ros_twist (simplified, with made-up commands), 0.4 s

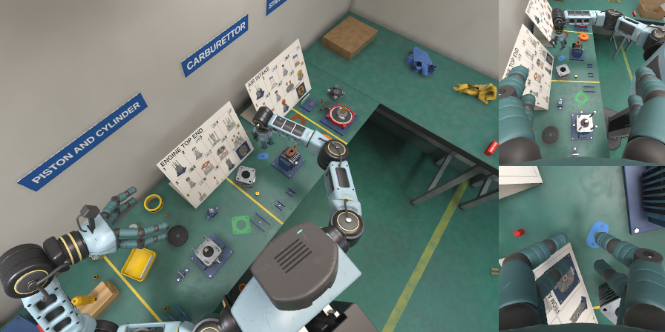R 591 -329 111, 8 -11 -99, -100 3 -8, 29, tips 19 -23 131, 19 22 131, -19 23 131, -19 -22 131. L 375 200 567, 10 -86 -50, -97 -19 13, 112, tips 19 66 131, 19 -66 131, -19 -66 131, -19 66 131. Base. Camera 105 97 1144, 36 -26 -90, -58 -81 0

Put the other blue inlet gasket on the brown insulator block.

right_twist: {linear: {x: -0.037, y: 0.024, z: -0.075}, angular: {x: 0.21, y: 0.10, z: -0.57}}
right_gripper: {position: 0.029}
right_thumb: {thumb_x: 0.000, thumb_y: 0.000, thumb_z: 0.000}
right_index: {index_x: 0.000, index_y: 0.000, index_z: 0.000}
right_middle: {middle_x: 0.000, middle_y: 0.000, middle_z: 0.000}
right_ring: {ring_x: 0.000, ring_y: 0.000, ring_z: 0.000}
left_twist: {linear: {x: 0.000, y: 0.000, z: 0.000}, angular: {x: 0.00, y: 0.00, z: 0.00}}
left_gripper: {position: 0.112}
left_thumb: {thumb_x: 0.000, thumb_y: 0.000, thumb_z: 0.000}
left_index: {index_x: 0.000, index_y: 0.000, index_z: 0.000}
left_middle: {middle_x: 0.000, middle_y: 0.000, middle_z: 0.000}
left_ring: {ring_x: 0.000, ring_y: 0.000, ring_z: 0.000}
cmd_vel: {linear: {x: 0.000, y: 0.000}, angular: {z: 0.000}}
